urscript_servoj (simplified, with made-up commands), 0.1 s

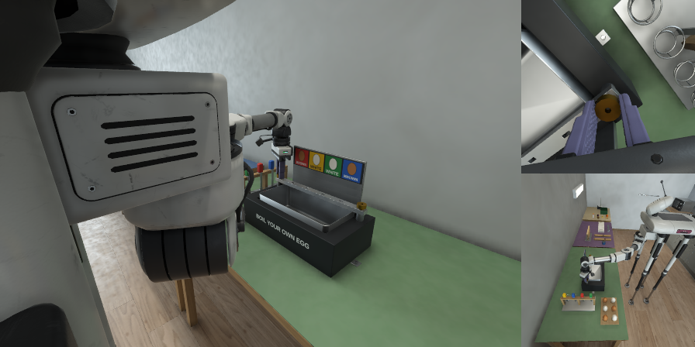R joints -59 99 99 48 78 90 -140, 798 397 944, 0 0 -100, 48 88 0, 26. Torso joints 629. Base. Camera 137 -251 1275, 61 72 -33, 76 -65 -1
servoj([-1.0300, 1.7281, 1.7213, 0.8328, 1.3558, 1.5689, -2.4371])
rq_move(194)
set_torso([0.629])
set_base([0.000, 0.000, 0.0000])

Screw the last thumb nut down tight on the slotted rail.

servoj([-1.0329, 1.7193, 1.7004, 0.8359, 1.3769, 1.5760, -1.8996])
rq_move(205)
set_base([0.000, 0.000, -0.0001])
